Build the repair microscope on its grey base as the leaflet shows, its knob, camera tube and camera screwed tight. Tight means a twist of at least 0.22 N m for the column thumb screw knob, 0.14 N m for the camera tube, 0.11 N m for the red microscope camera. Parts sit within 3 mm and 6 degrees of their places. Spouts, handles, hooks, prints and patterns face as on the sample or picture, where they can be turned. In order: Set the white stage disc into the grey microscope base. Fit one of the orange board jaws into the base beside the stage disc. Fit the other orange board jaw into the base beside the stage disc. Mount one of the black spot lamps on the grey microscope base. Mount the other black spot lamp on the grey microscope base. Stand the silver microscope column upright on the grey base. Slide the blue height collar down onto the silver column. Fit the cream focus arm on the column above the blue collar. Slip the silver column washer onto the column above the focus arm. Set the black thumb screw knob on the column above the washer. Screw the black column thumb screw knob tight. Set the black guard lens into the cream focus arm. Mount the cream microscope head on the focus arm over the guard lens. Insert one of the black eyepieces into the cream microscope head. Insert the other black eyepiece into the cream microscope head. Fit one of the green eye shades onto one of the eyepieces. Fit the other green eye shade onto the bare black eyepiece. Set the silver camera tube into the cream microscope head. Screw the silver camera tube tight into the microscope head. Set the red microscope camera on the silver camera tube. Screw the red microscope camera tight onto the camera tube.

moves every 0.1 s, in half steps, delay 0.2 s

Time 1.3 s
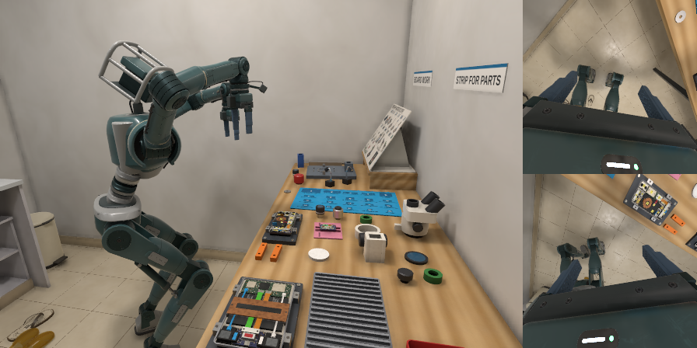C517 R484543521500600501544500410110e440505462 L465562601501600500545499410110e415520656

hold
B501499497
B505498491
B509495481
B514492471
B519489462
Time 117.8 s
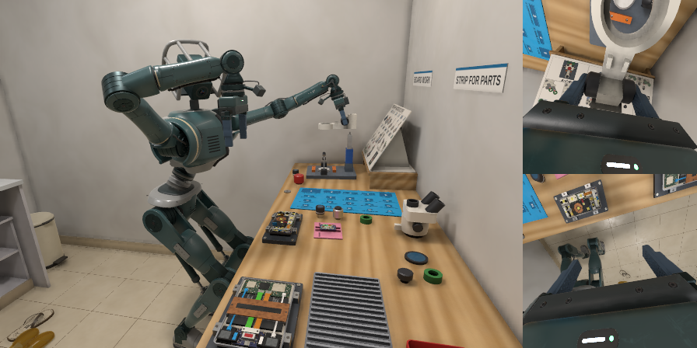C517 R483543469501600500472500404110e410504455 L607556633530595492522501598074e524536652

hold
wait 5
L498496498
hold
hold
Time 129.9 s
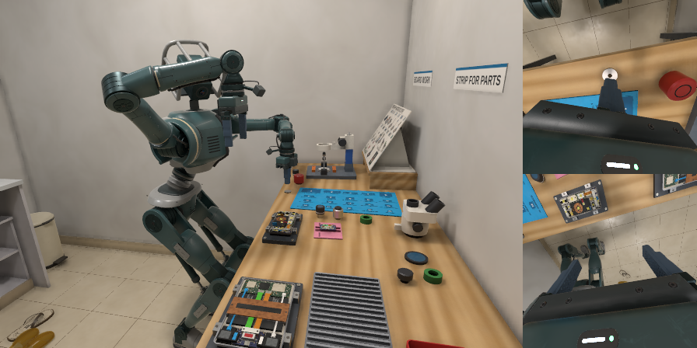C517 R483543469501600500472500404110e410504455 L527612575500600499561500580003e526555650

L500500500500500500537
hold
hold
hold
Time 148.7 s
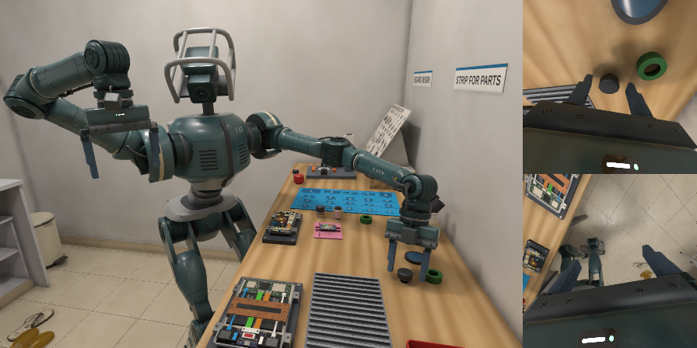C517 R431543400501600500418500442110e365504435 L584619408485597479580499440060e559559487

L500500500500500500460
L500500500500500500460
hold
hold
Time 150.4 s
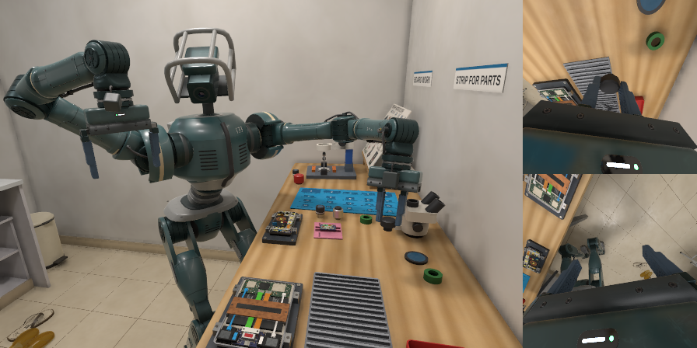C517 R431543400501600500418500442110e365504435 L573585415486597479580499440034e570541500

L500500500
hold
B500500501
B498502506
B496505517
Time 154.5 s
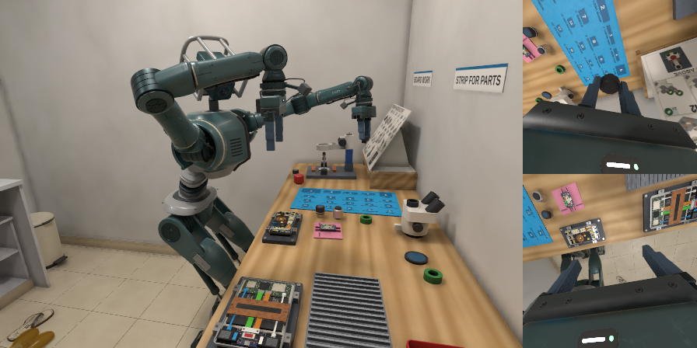C517 R510543450501600500476500403110e438504433 L606562559504599486573506568034e547528611

L503490542505464503500
L503494542505464503500
L503496544507462503500
L503498544506462501500
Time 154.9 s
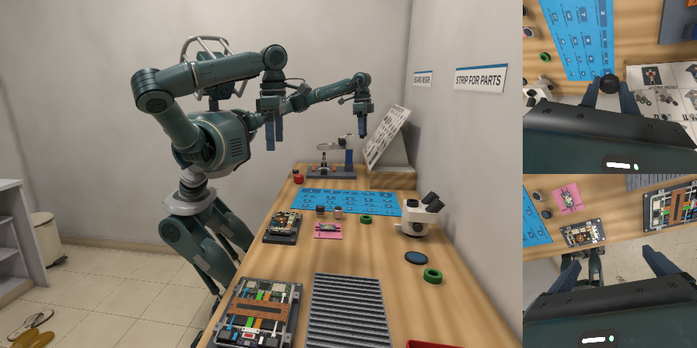C517 R510543450501600500476500403110e438504433 L607559568504599491552506585034e546526615

L503496542504462501500
L503498542504462501500
L503498544506462501500
L501500545506464501500
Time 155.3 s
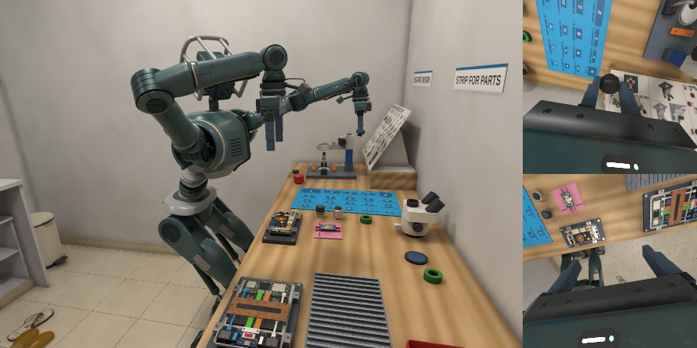C517 R510543450501600500476500403110e438504433 L608558577505600495526503597034e545525619

L501498545504464499500
L503500544504462499500
L503500544506462499500
L503500542506462499500
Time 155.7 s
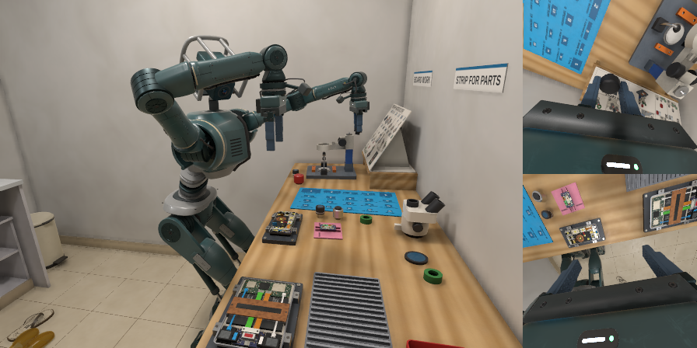C517 R510543450501600500476500403110e438504433 L608558587506600500499500600034e544525624

L503498542505462497500
L503500544505462497500
L501500545504462497500
L501500545504462497500
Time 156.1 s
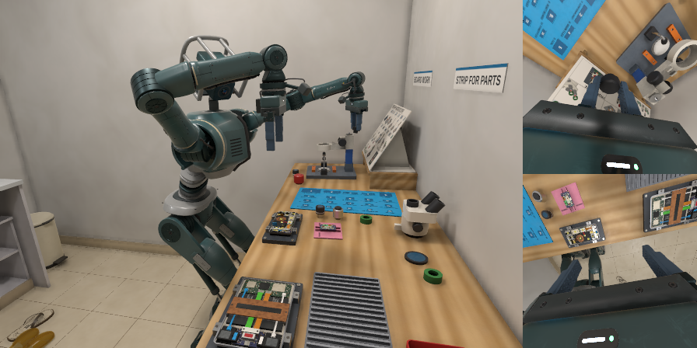C517 R510543450501600500476500403110e438504433 L608558596506600506471496595034e543524628

L503498544505464495500
L503500544505464495500
L503500542505462495500
L503500542505462495500
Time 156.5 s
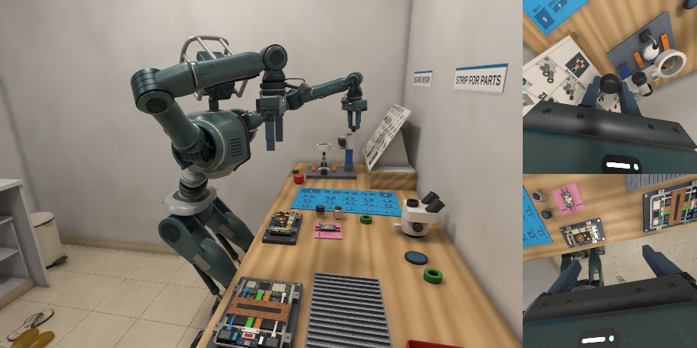C517 R510543450501600500476500403110e438504433 L609558605507599510446495584034e541524632

L503498544505462495500e490492512
L503500544505462493500
L503500542505464493500
L503500544505464493500
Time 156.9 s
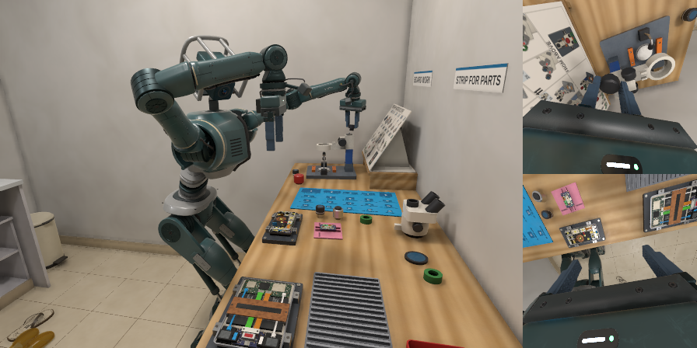C517 R510543450501600500476500403110e438504433 L609558614507599516424495565034e540524635

L503500544505462493500
L503498544504462491500
L501498543504464491500
L501498536502470491500
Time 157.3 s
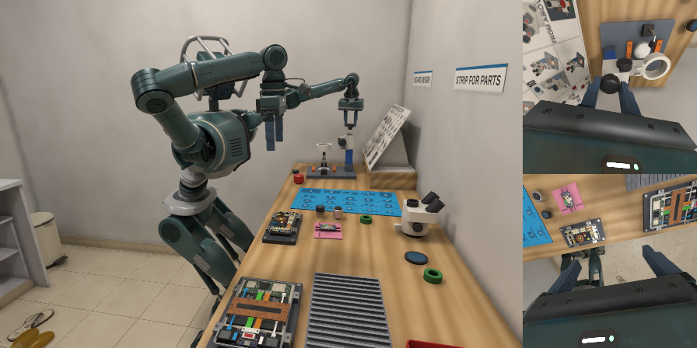C517 R510543450501600500476500403110e438504433 L610558624507598520409498542034e538524638

L502500528503476493500
L502500520501484496500
L500500512502490498500
hold
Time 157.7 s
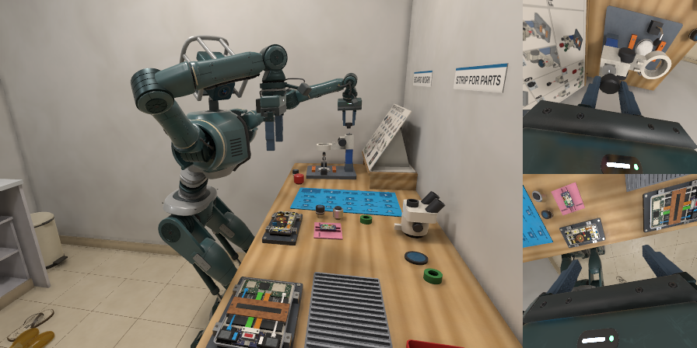C517 R510543450501600500476500403110e438504433 L610558631508597524403502522034e537524641

hold
L500500500500500500500
hold
hold
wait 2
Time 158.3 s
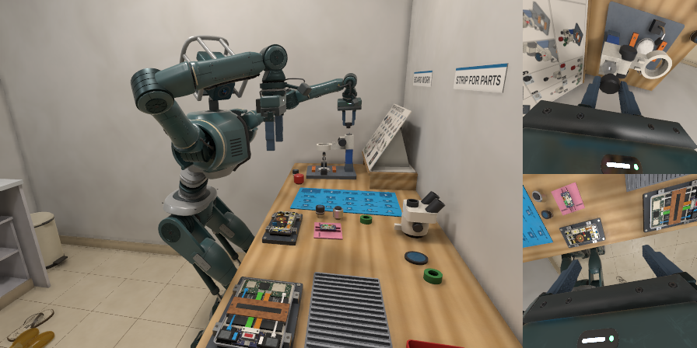C517 R510543450501600500476500403110e438504433 L610558632508597524402503519034e537524641

hold
hold
L500500498
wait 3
L506512499
L510520498
L508518500
L502508502498500500500
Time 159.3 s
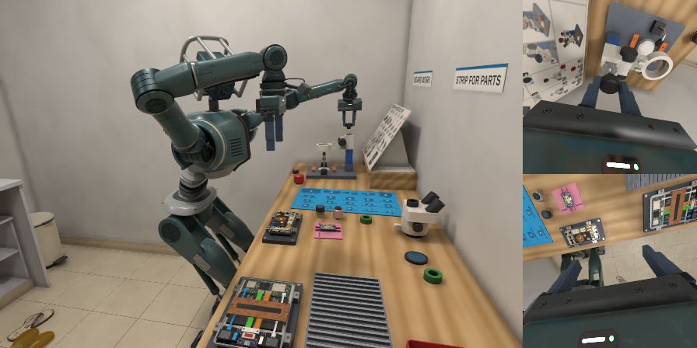C517 R510543450501600500476500403110e438504433 L611559632508597524402503519034e537524641

L500504500
L500506500
L500508500
L500510500
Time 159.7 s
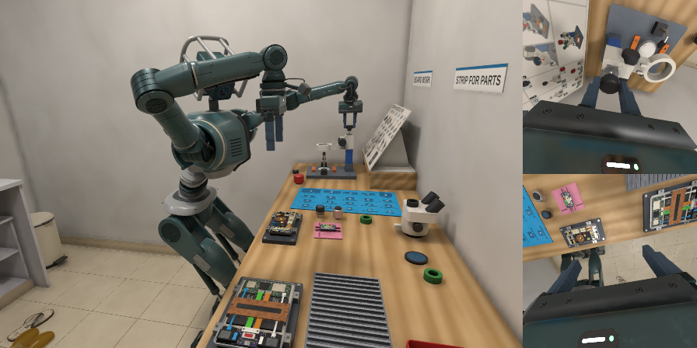C517 R510543450501600500476500403110e438504433 L612561632508597524402503519034e538525641

L500510500
L500510500
hold
hold
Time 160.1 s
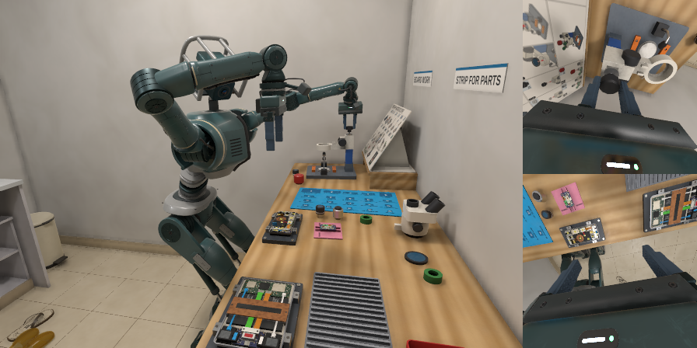C517 R510543450501600500476500403110e438504433 L612562632508597524402503519034e538526642

L500504500
L500496500
L500490500
L500486500
L500490500
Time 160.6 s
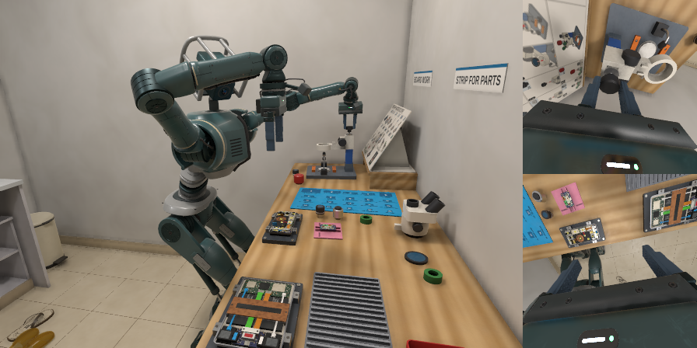C517 R510543450500600500476500403110e438505433 L612562632507597524402503519034e538526641

L500494500
hold
hold
hold
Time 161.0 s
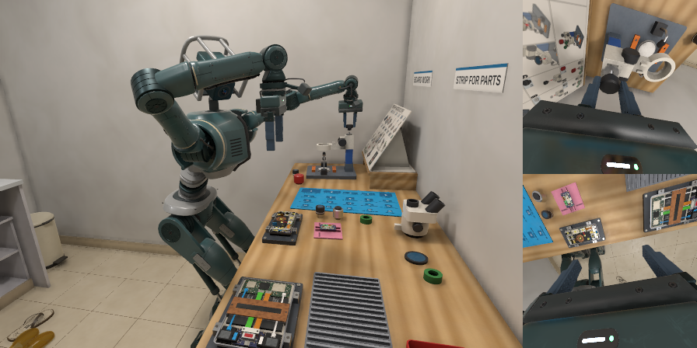C517 R510543450501600500476500403110e438504433 L612560632508597524402503519034e538525641

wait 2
L500506502
L500510502
L500512502502500500500
L500510502
L500510500
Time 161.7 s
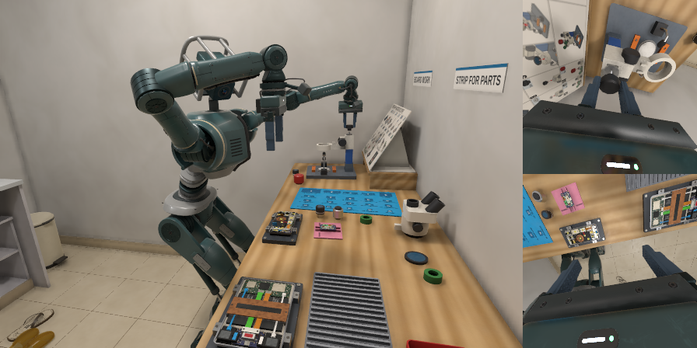C517 R510543450501600500476500403110e438504433 L612561632507597524402503519034e538525641

L500510500
hold
L500502500
hold
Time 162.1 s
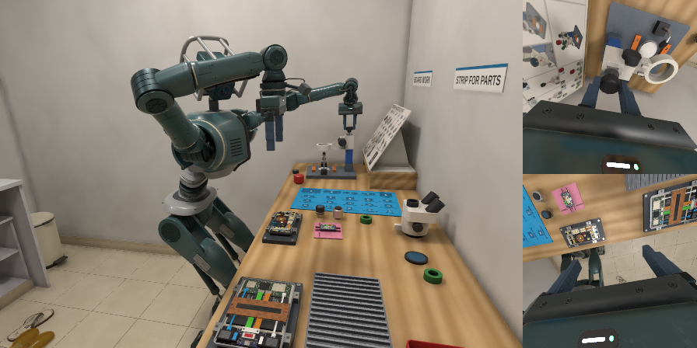C517 R510543450501600500476500403110e438504433 L612563632508597524402503519034e538526642

hold
L500502500
L500504500
hold
L500502500500500500513
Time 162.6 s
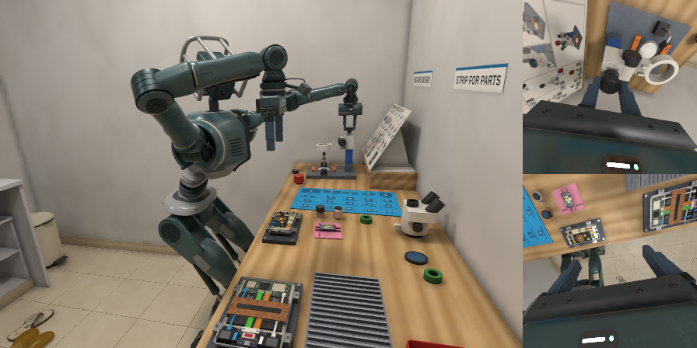C517 R510543450501600500476500403110e438504433 L612564632508597524402503519034e538527642

hold
hold
hold
L500500500498500500500
L500502500490500502500
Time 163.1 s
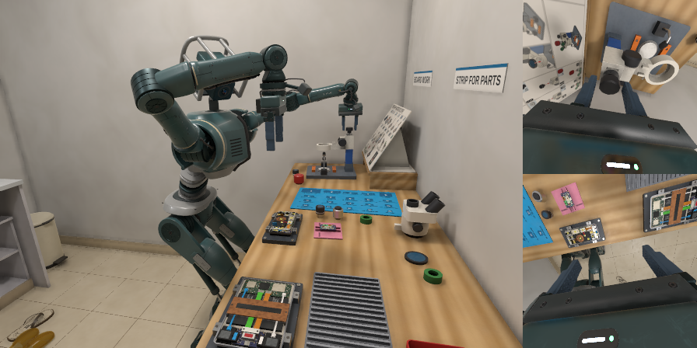C517 R510543450501600500476500403110e438504433 L612564632507597524402503519047e538527642

L500502500482500504500
L500502502477502505500
L500502500475502505500
L500502500477500505500
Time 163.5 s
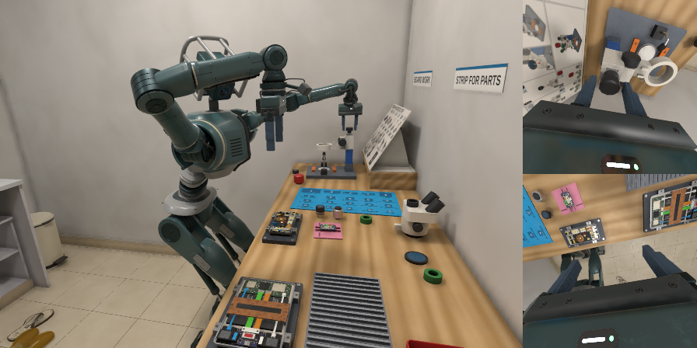C517 R510543450501600500476500403110e438504433 L612564632506598518402503519047e538527642

L500502500480500504500
L500500500488500502500
L500500500
hold
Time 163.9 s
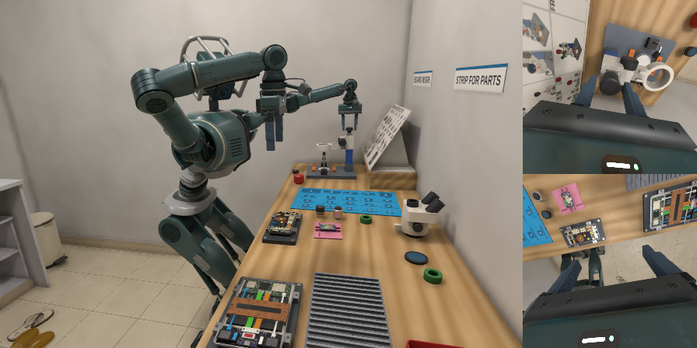C517 R510543450501600500476500403110e438504433 L612565632503600501402503520047e538529643

L500500500500500500460
L500500500500500500460
L500500500500500500460
L500500500500500500465
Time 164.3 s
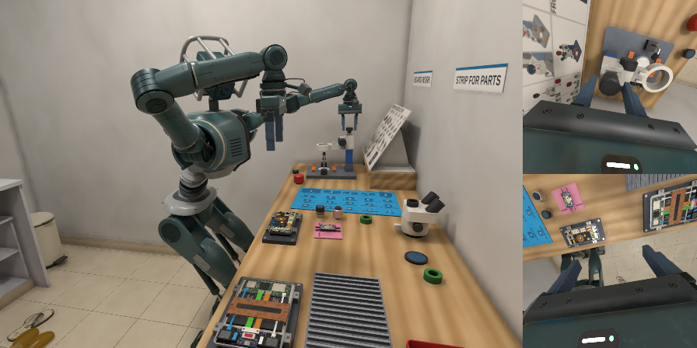C517 R510543450501600500476500403110e438504433 L612565632503600499402503520045e538529643

hold
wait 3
L500502500
L500504500500508500500
L500504500502544500500
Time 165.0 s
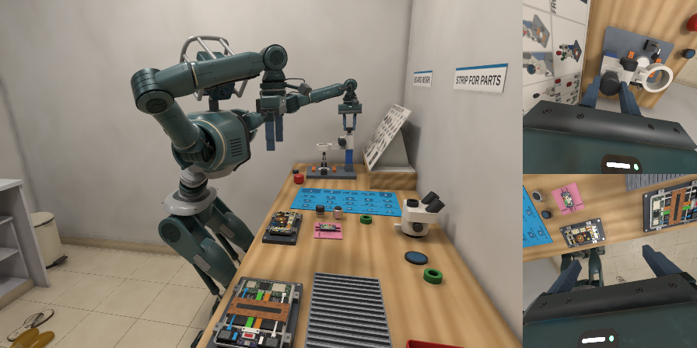C517 R510543450501600500476500403110e438504433 L612565632503600499402503520034e538529643

L500504500502586500500
L500504500502608500500
L500504500502612500500
L500504500502612500500
